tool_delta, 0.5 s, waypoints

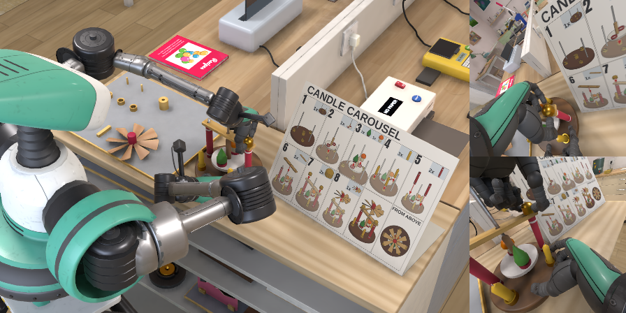R -35 1248 1262, 15 65 75, 98 -2 -18, 49, tips 23 4 125, 20 92 126, 6 44 72, -10 40 65, -21 39 59. L 24 1139 1285, 1 100 0, -38 0 -92, 19, tips 16 -23 107, 17 -70 107, 7 -44 74, -10 -40 66, -22 -39 59. Base. Camera 1277, 0 68 74, 100 1 0

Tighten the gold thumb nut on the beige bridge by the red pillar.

R491500506501498501501t493499500i495499500m500500499r500500500l500500500 L501502501501499376501t500500500i500500500m500500500r500500500l500500500 B500500500
